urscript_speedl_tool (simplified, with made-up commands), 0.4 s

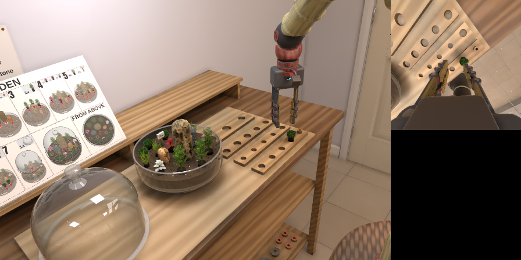R 246 532 929, -1 100 -1, 99 1 10, 42. Camera 644, -5 51 86, 100 9 0

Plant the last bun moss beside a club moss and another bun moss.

speedl(in_tool([0.001, 0.056, 0.036, 0.00, 0.01, 0.67]), a=5)
rq_move(174)
